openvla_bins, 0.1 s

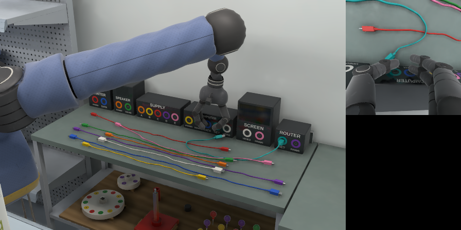R 146 43 1721, -7 88 47, -91 -25 33, 24, tips 0 -22 169, 15 25 174, -15 25 174. Base. Camera 824, -2 -91 -42

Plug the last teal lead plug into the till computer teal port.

128 128 128 128 128 128 56 128 125 131 128 129 129 128 129 129 128 128 128
